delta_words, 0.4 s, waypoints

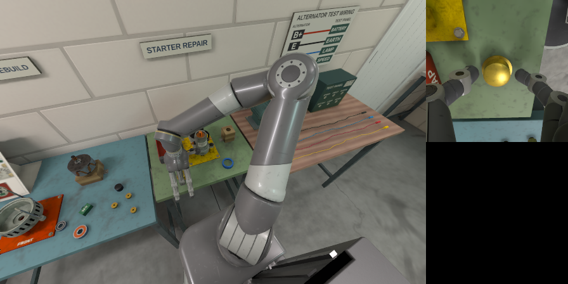R -151 688 385, 0 100 0, 26 0 -97, 55, tips 0 -40 176, 30 123 158, 0 38 178, -30 124 157. Camera 721, 0 76 64, 100 0 0

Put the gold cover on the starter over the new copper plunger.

R right 0 close 32t500512500i500501498m500488500r500500500
